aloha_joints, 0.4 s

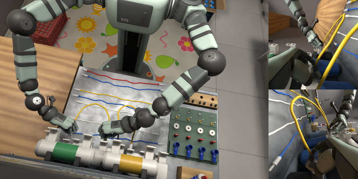R joints 102 35 28 72 -29 -29 -110, 630 -175 93, 47 24 -85, 1 96 27, 0, tips 15 30 90, 16 44 92, 6 37 57, -8 34 51. L joints 104 21 54 79 0 -14 -110, 632 -23 163, 47 -24 -85, 2 97 -26, 0, tips 15 -30 91, 16 -45 92, 6 -37 56, -8 -34 51. Torso joints 725. Base. Camera 756 37 956, -41 3 -91, -16 98 10
[1.807, 0.364, 0.935, 1.376, -0.002, -0.246, -1.921, 0.00, 0.015, -0.030, 0.091, 0.016, -0.045, 0.092, 0.006, -0.037, 0.056, -0.008, -0.034, 0.051, 1.777, 0.606, 0.485, 1.254, -0.503, -0.500, -1.915, 0.00, 0.015, 0.030, 0.090, 0.016, 0.044, 0.092, 0.006, 0.037, 0.057, -0.008, 0.034, 0.051, 0.725, 0.000, 0.000, 0.000]

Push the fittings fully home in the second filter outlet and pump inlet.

[1.784, 0.336, 0.937, 1.288, -0.009, -0.293, -1.917, 0.01, 0.016, -0.044, 0.082, 0.019, -0.031, 0.082, 0.006, -0.038, 0.053, -0.008, -0.035, 0.048, 1.734, 0.578, 0.520, 1.157, -0.507, -0.540, -1.885, 0.00, 0.017, 0.044, 0.083, 0.019, 0.031, 0.083, 0.006, 0.037, 0.054, -0.008, 0.034, 0.048, 0.725, 0.000, 0.000, 0.000]
